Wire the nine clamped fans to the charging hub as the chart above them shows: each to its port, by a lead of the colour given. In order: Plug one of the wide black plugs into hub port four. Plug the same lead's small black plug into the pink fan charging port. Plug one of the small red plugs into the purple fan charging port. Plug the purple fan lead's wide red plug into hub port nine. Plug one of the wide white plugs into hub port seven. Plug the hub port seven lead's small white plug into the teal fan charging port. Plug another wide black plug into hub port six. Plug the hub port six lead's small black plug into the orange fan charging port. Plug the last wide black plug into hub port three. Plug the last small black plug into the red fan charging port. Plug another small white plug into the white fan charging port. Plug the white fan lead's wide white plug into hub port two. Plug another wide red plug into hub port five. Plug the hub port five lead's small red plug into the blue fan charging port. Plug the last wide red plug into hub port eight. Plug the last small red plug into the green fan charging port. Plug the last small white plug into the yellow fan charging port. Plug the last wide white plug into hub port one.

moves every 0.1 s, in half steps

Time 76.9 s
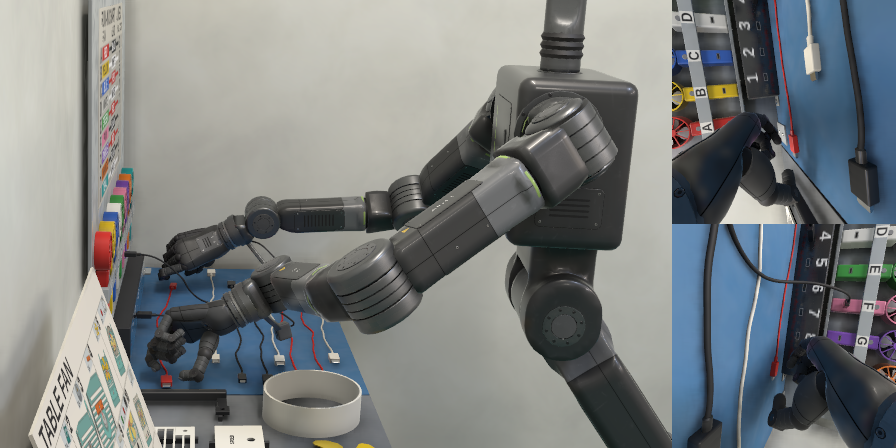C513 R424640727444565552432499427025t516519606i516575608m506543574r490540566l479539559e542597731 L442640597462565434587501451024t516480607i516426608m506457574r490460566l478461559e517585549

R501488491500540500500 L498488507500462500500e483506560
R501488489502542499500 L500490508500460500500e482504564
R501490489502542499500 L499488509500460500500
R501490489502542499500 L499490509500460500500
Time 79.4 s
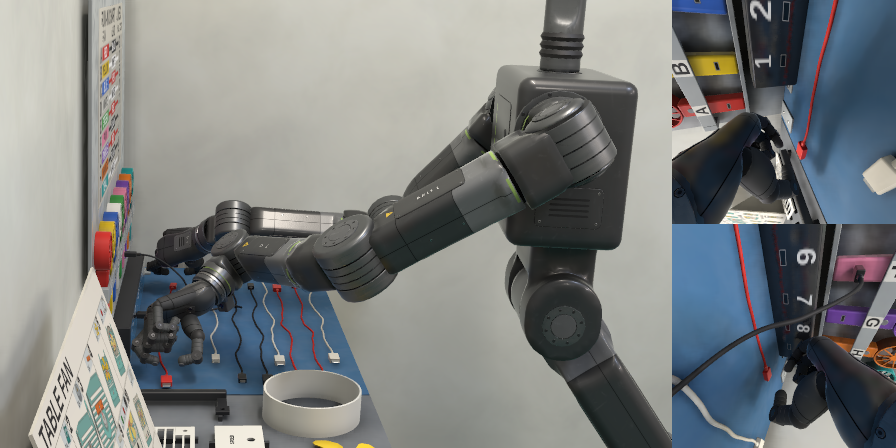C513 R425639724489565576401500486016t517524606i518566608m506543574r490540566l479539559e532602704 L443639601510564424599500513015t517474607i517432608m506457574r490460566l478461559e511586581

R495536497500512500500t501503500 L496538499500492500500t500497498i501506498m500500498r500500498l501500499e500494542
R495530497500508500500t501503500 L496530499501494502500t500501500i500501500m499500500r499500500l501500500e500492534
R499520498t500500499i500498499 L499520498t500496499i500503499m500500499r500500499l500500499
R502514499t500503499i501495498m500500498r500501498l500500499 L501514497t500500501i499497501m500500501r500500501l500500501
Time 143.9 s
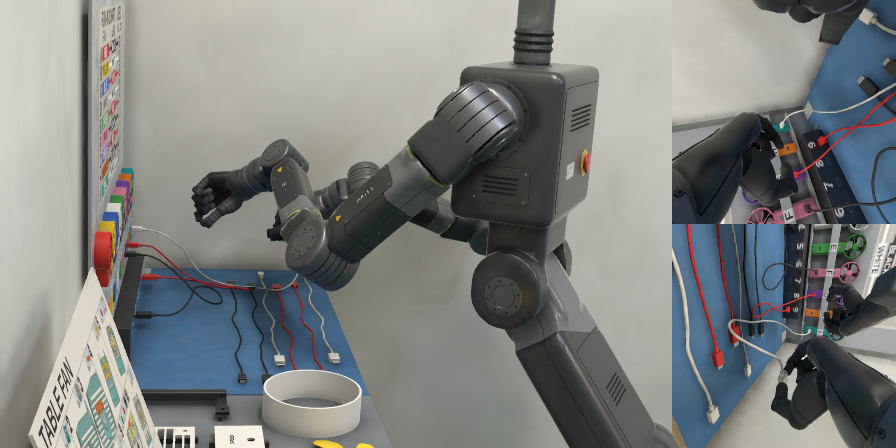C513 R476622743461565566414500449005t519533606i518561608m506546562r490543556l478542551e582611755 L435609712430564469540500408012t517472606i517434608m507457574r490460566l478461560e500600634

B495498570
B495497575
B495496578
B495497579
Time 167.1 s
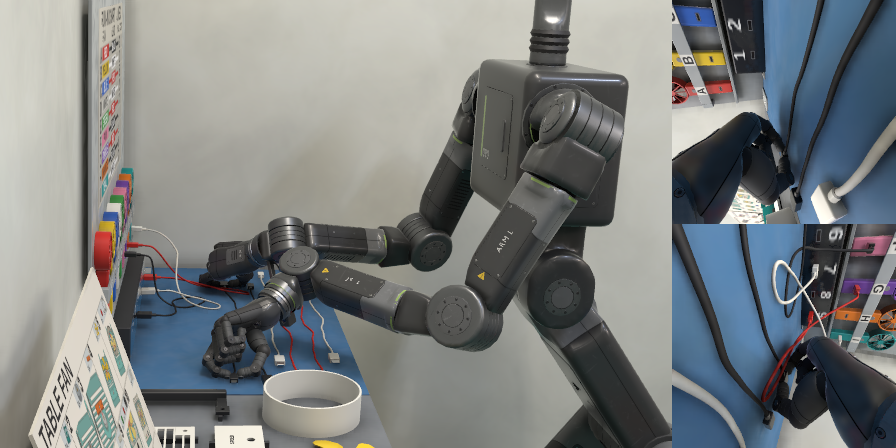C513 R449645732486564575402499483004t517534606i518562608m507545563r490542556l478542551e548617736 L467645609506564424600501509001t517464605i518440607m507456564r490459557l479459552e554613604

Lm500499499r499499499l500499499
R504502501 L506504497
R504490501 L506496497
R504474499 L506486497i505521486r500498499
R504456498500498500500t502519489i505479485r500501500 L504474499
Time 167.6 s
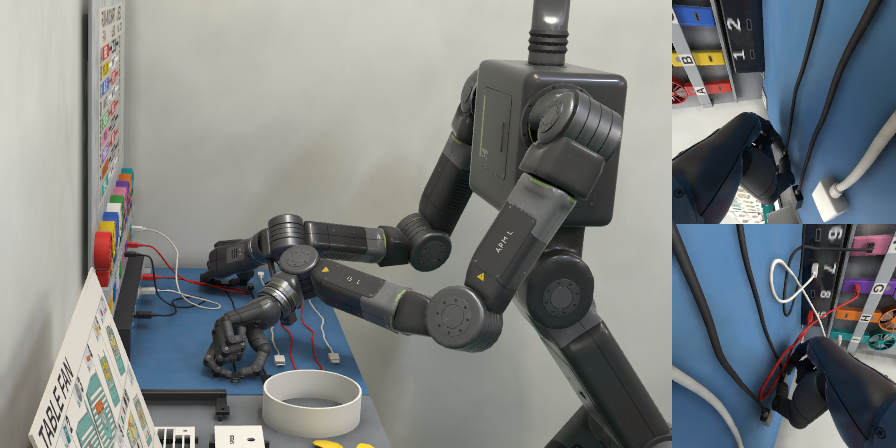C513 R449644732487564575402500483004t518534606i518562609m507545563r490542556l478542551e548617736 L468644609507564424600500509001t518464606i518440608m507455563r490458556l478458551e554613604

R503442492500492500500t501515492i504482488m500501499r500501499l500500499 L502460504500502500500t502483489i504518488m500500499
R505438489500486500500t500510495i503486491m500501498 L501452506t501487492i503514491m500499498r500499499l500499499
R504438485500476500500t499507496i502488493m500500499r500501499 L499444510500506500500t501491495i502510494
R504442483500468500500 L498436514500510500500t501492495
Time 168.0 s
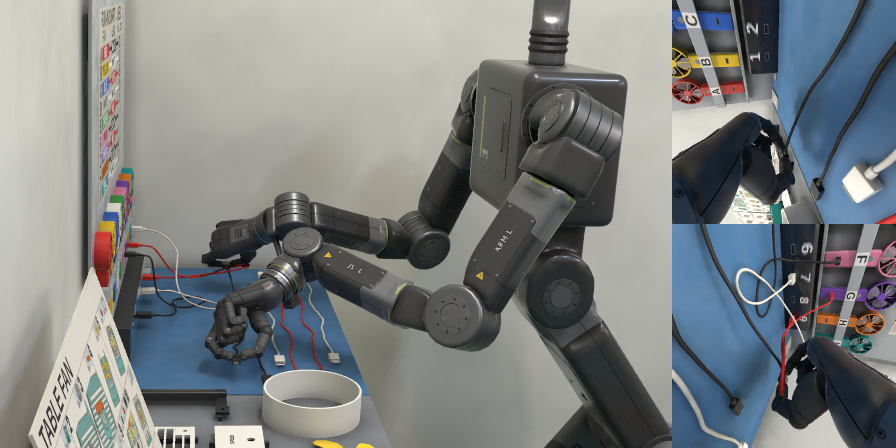C513 R449632730480565574403500474005t518533606i518561608m507546561r490543555l478542550e548616739 L468636610506564424600500508002t518464606i519440608m507454561r490456555l478457550e553613604

R504444481502464500500m500500501l500500501 L496430519500516500500m500501501
R504448481500466500500 L499430520500518500500
R504458483500472500500 L500444518500516500500
R503468490500480500500 L500460512500510500500
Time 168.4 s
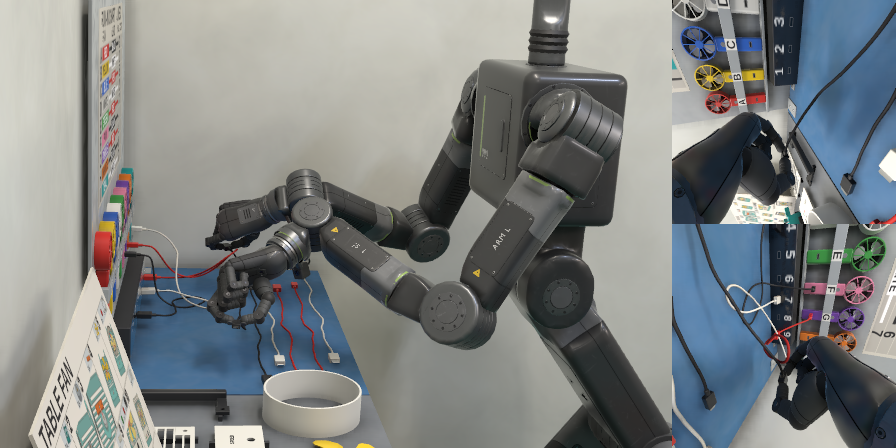C513 R449623726464564568412500453005t517533606i518561608m507546562r490544555l477542551e549614746 L467623614497564424600500497002t518465606i518441608m507455562r490456555l478457550e551611602

R503482494500488500500 L499478504500506500500
hold
L502498500
hold
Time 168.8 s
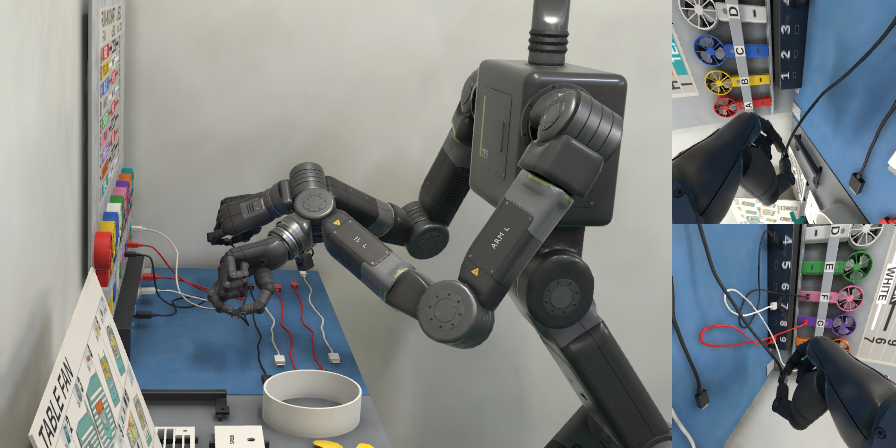C513 R449621726460564565414500448005t517533606i518561608m507546562r490544555l477542551e549614748 L467621614495564424600500494002t518465606i518441608m507455562r490456555l478457550e551611602

hold
hold
hold
R500500500
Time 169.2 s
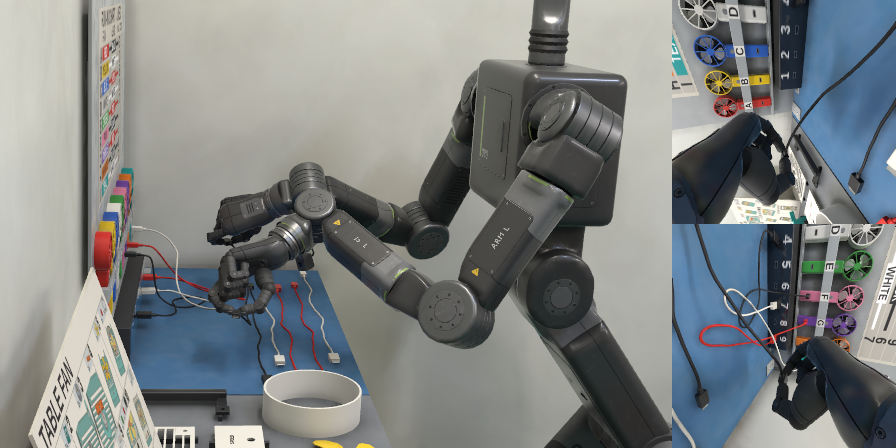C513 R449621726461564566414500448005t517533606i518561608m507546562r490544555l477542551e549614748 L467621615495564424600500494002t518465606i518441608m507455562r490456555l478457550e551611602

hold
hold
hold
hold
Re509512475
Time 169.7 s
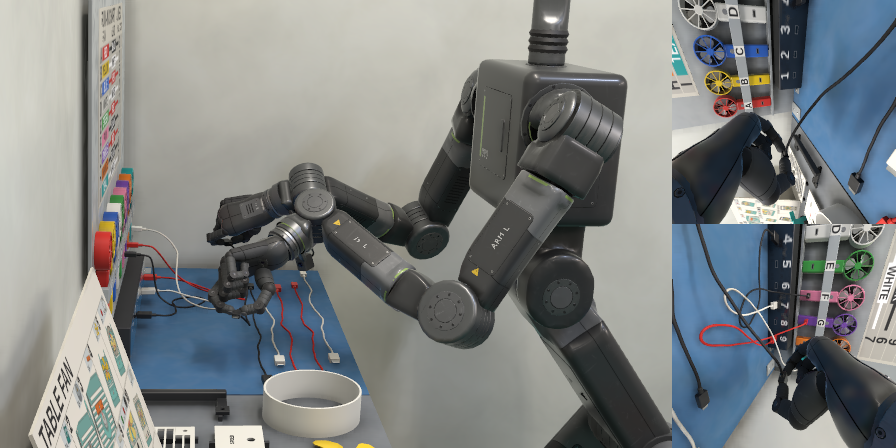C513 R449621726461564566414500448005t517533606i518561608m507546562r490544555l477542551e549614748 L467621615495564424600500494002t518465606i518441608m507455562r490456555l478457550e551611602

Re516520454
Re520524439
hold
Re507508477
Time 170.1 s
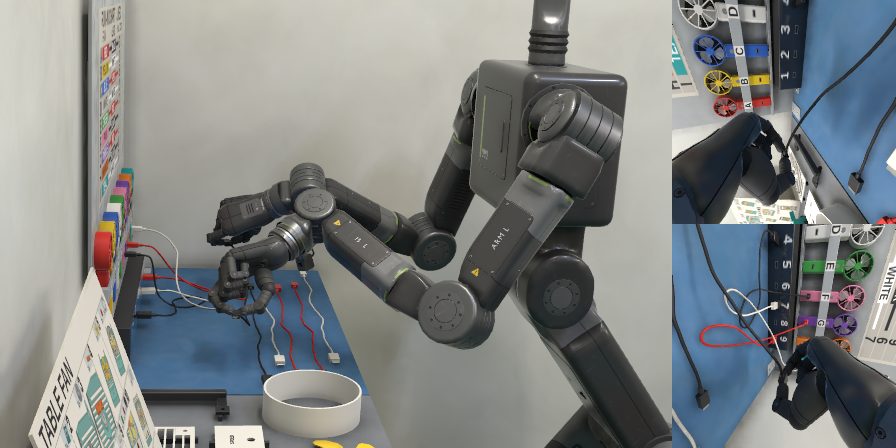C513 R449621726461565565414500448005t517533606i518561608m507546562r490544555l477542551e552617740 L467621615495564424600500494002t518465606i518441608m507455562r490456555l478457550e551611602

Rt500508497i503489492r500500501l501500500
hold
hold
hold
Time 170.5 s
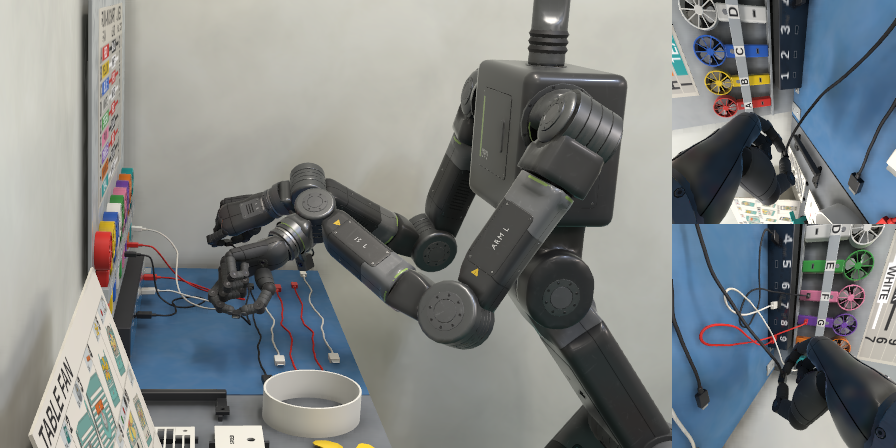C513 R449621726461564566414500449005t517533606i520560608m507546562r490544556l478542551e552618739 L467621615495564424600500494002t518465606i518441608m507455562r490456555l478457550e551611602

hold
B501499499
B510497488
B525492471
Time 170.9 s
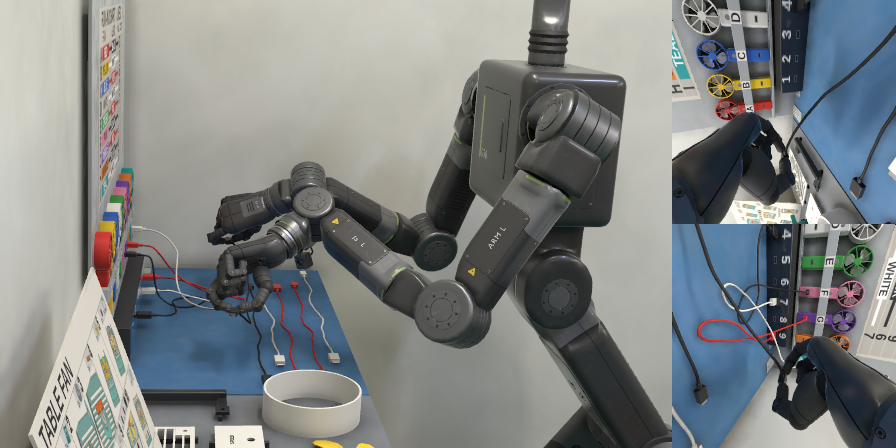C513 R449620729462564567413499451005t517533606i520560608m507546562r490544556l478542551e552618739 L464620618493564424600501492002t518465606i518441608m507455562r490456555l478457550e549611603

B538487456
B544484449
B542485452
B532489464
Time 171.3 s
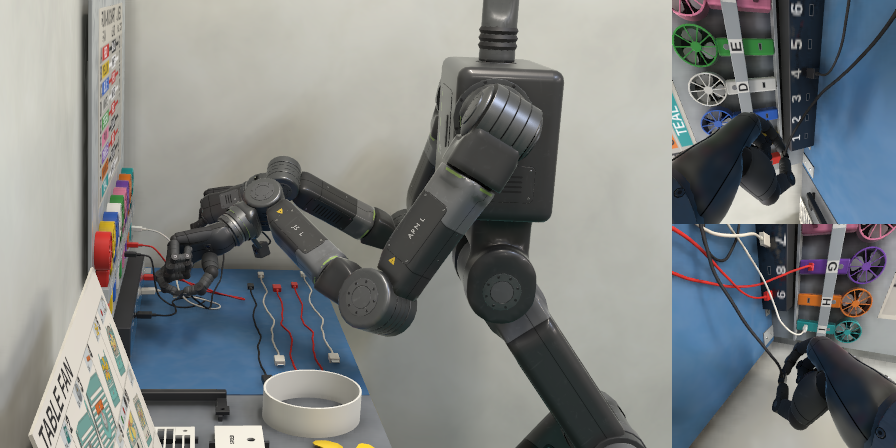C513 R438622752472565571407500463005t517533606i520560608m507546562r490544556l478542551e544618747 L438621640483564425598500478002t518465606i518441608m507455562r490456555l478457550e523611613

B516495482
L515492493
hold
hold
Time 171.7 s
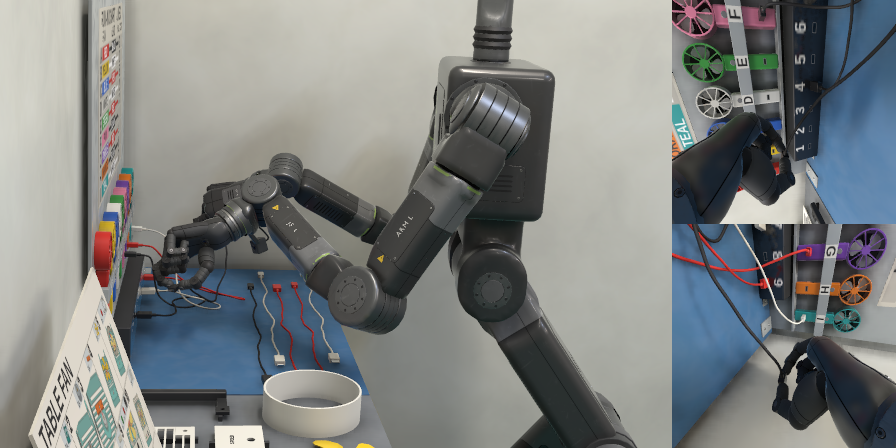C513 R440620754472564572407499465005t517533606i520560608m507546562r490544556l478542551e543618749 L438620642481564426597501476002t518465606i518441608m507455562r490456555l478457550e517612615

hold
hold
hold
hold
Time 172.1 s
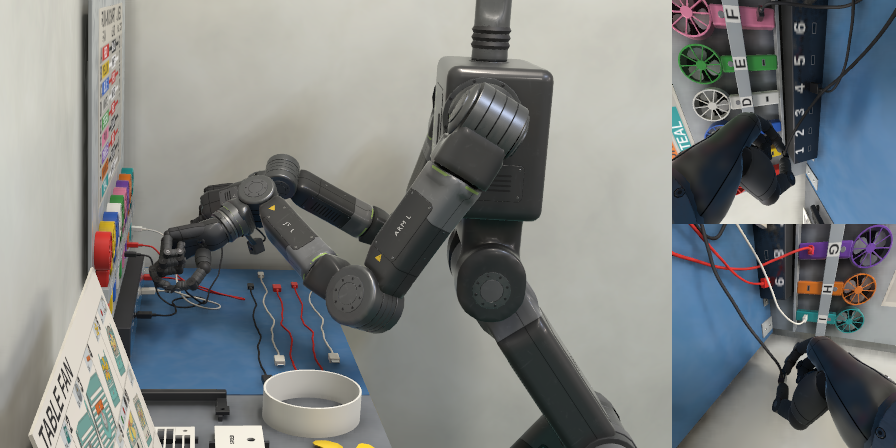C513 R439621755473565571406500465005t517533606i520560608m507546562r490544556l478542551e543618749 L436621642482564426597500476002t518465606i518441608m507455562r490456555l478457550e517611615

hold
hold
hold
R502498499 L499498504500502500500
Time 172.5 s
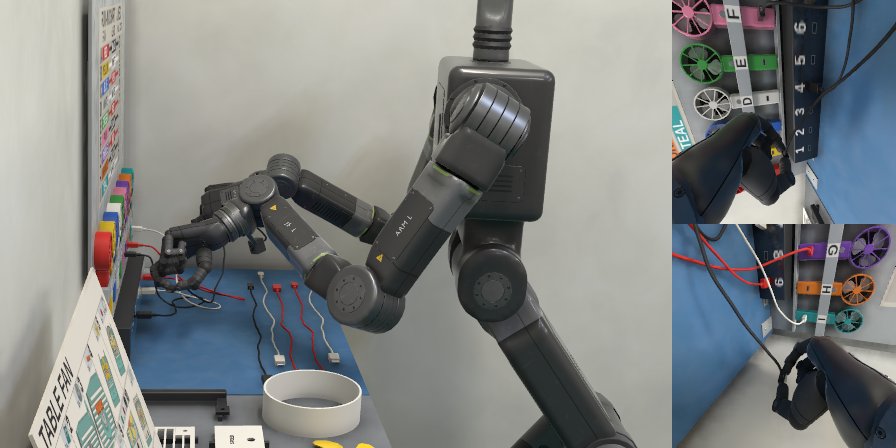C513 R439621755473564572406500465005t517533606i520560608m507546562r490544556l478542551e543618749 L437621642482564426597500476002t518465606i518441608m507455562r490456555l478457550e517611615

R510496499500498500500 L496496533500514500500
R518494496500496500500 L491492566500530500500
R524492497500494500500 L490490587500538500500
R527492498500494500500t501508497 L490490589500540500500t500491496r500501501l500501501
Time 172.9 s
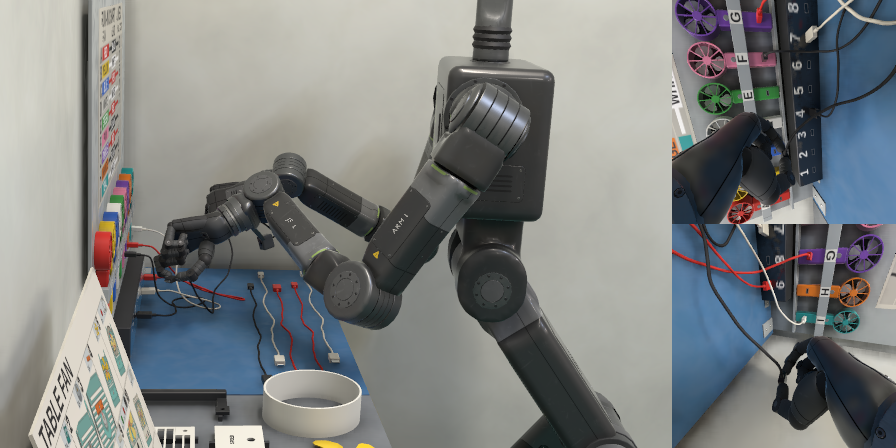C513 R442620754471564571408500462005t517533606i520560608m507546562r490544556l478542551e545618750 L434620655468564430591500458002t518465606i518441608m507455562r490456555l478457550e516611618

R527492498500494500500 L488490590502540499500
R526492496500494500500 L488490588502540499500t500489494i503512493
R523492495500494500500 L488490590502540499500t501486492i503514491
R524492497500494500500 L488490588501540502500t501484491i502516490l501500500
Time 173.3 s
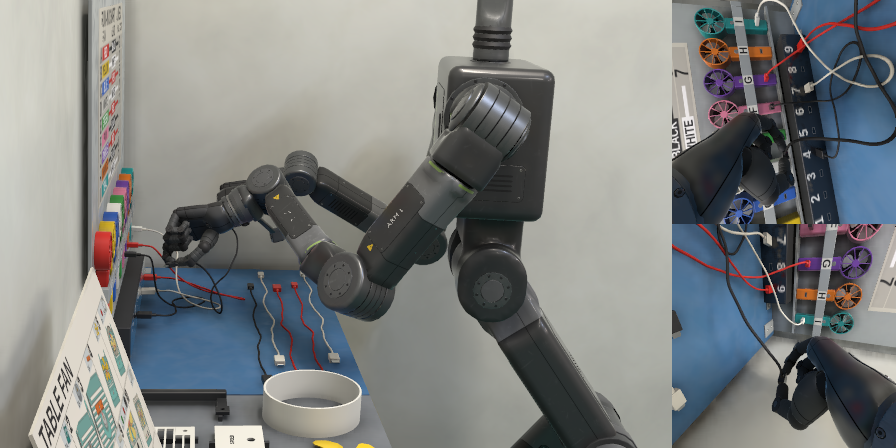C513 R447619754468565569409500458005t518533606i520560608m507546562r490544556l478542551e550618753 L431618673451564441577500436001t516464605i520441608m507455562r490457556l478458551e513609622

R524492497 L488490588501540502500t502482489i501517488e477482514
R524492497502496499500 L488492588502540499500t504480488i503519487e464474507
R523492495502494499500 L488490588502540499500t504479487i503520485e456466501
R523492495500494500500 L488490588502542499500e450458501
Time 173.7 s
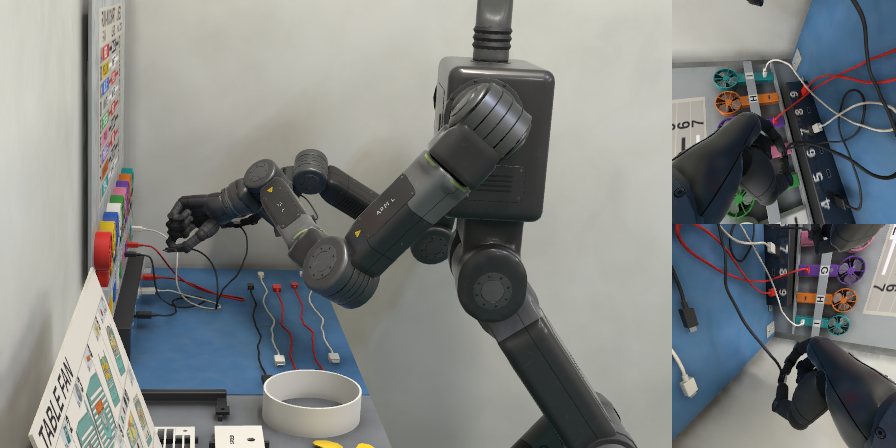C513 R451618753465564568411500455005t518533606i520560608m507546562r490544556l478542551e554618755 L428617691437564456557500418001t515464606i519441608m507455562r490457556l478458551e507604625

R524492497500494500500 L488490588502542499500e451454505
R524492497500494500500 L487490586502540499500e450450507
R526492496500494500500 L488490588502540499500e444438509
R524492497500494500500 L487490586502540499500e440424510
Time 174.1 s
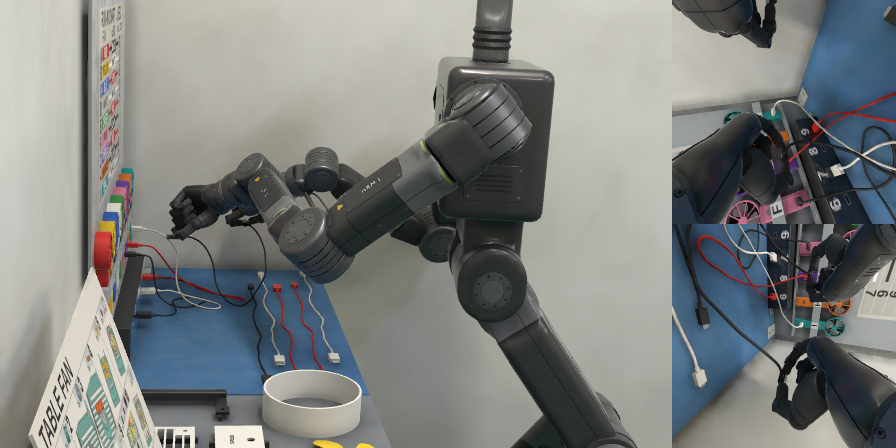C513 R456617753462564567413500451005t518533606i520560608m507546562r490544556l478542551e558618758 L425615710428564475533500406001t516464606i519441608m507455562r490457556l478458551e497594627

R524492497500494500500 L484492581502538499500e444418516
R523492495500494500500 L477498572502536499500e452420521
R525492494500494500500 L463508549502526499500e462428525
R524490497 L447518525502518499500e470436526
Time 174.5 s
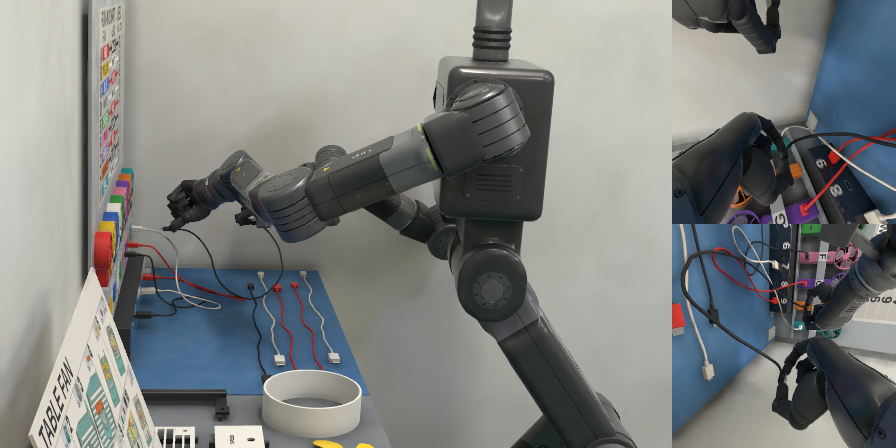C513 R460616753460564565415500448005t518533606i520560608m507546562r490544556l478542551e563616760 L421615723424564489514500401001t516464606i519441608m507455562r490457556l478458551e487579631

R524492497500494500500 L438522503e481448527
R522492495t502508498 L439520492e492466528
R518494496500496500500 L455514489
R513496496 L472508492
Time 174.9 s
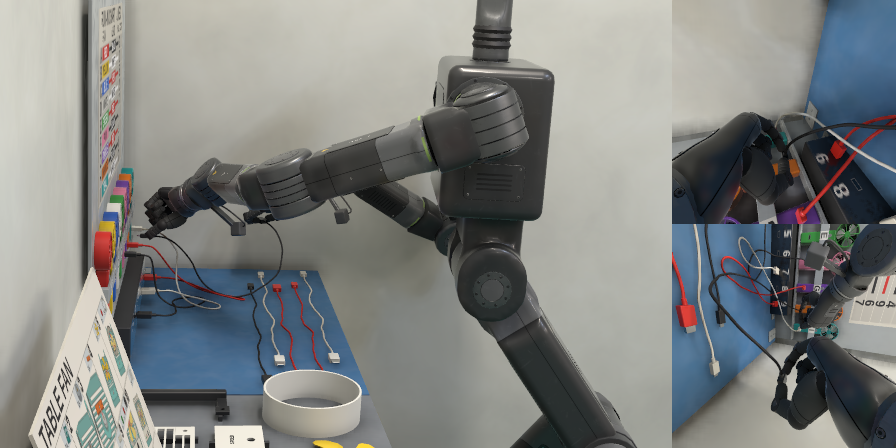C513 R464615752458564564416500445005t519533606i520560607m507546562r490544556l478542551e567615762 L409620723424565492510500401001t516464606i519441608m507455562r490457556l478458551e485571636

R508496498500498500500 L488500495t505481488i503519487
Lt504485491i502516490m500499499r500499499l500500499
Lt504489494i502512493l500499499
Lt503491495i501510494
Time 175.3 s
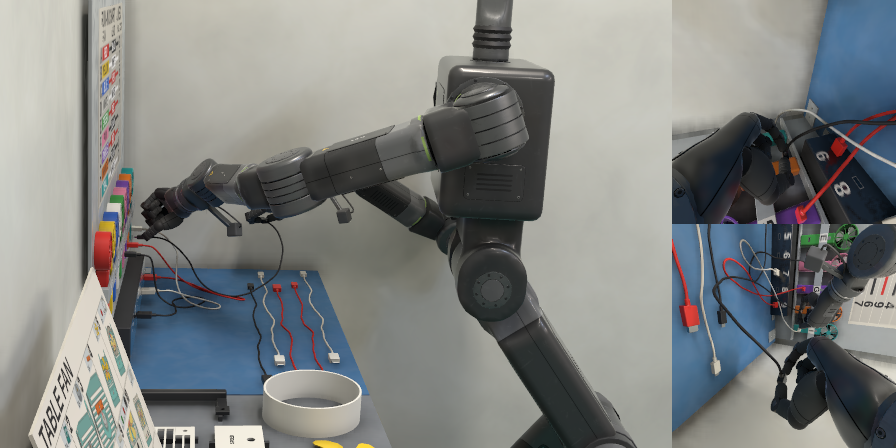C513 R464614752458565564417500445005t519533607i520560607m507546562r490544556l478542551e568615763 L408620723424565493510500401002t518464606i521442608m507454561r490456555l478458550e485571637

hold
Lm500501501l500501501
hold
hold
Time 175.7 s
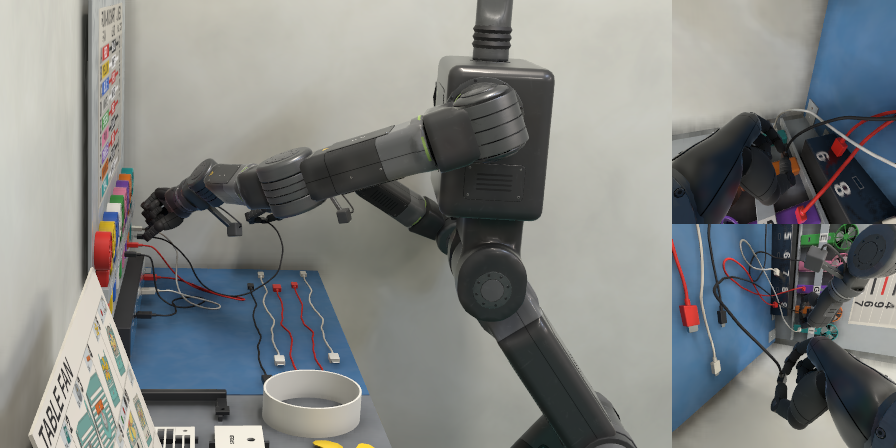C513 R464614752458565564417500445005t519533607i520560607m507546562r490544556l478542551e568615763 L408620723424565493510500401002t518465606i518441608m507455562r490456555l478458551e485571637

hold
hold
hold
L495496497503500501500
